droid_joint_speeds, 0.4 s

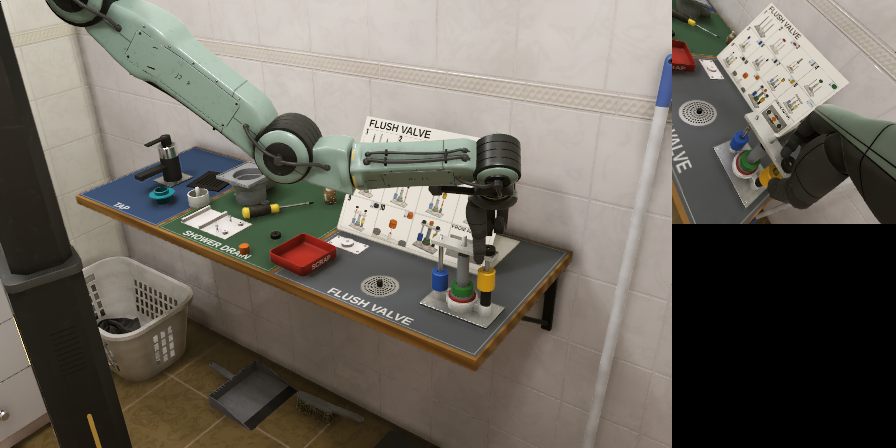R joints 46 43 52 37 -95 -88, 600 -369 172, 0 0 -100, 71 70 0, 20, tips 20 30 148, 20 86 150, 8 53 88, -13 49 78. Torso joints 825. Base. Camera -185 -1135 802, 46 75 -47, 84 -55 -6

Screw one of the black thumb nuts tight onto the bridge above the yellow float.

[-0.02, 0.07, -0.13, 0.00, 0.06, -0.02, 0.81, 0.000, 0.000, 0.000, -0.002, -0.006, 0.000, 0.000, 0.000, 0.000, 0.000, 0.000, 0.000, 0.000, 0.000, 0.000, 0.000]
